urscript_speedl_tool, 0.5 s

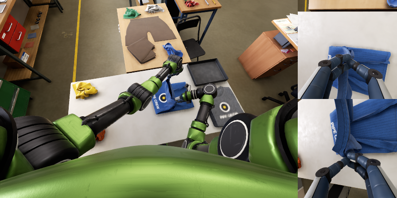R 211 771 328, -34 93 16, 94 32 15, 0, tips 0 -4 145, 12 8 146, -12 6 146. L 169 773 544, -24 95 18, 95 20 22, 0, tips 0 6 143, 12 -1 145, -12 4 144. Base. Head -1 66. Camera 980, 0 92 40, 100 0 0

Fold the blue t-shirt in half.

speedl(in_tool([0.001, 0.002, 0.002, 0.00, 0.00, 0.00]), a=5) # right
rq_move(255) # right
set_thumb([0.000, 0.000, 0.000]) # right
set_index([0.000, 0.000, 0.000]) # right
set_middle([0.000, 0.000, 0.000]) # right
speedl(in_tool([0.000, 0.001, 0.000, 0.00, 0.00, 0.00]), a=5) # left
rq_move(255) # left
set_thumb([0.000, 0.000, 0.000]) # left
set_index([0.000, 0.000, 0.000]) # left
set_middle([0.000, 0.000, 0.000]) # left
set_base([0.000, 0.000, 0.000])
set_head([0.00, 0.00])
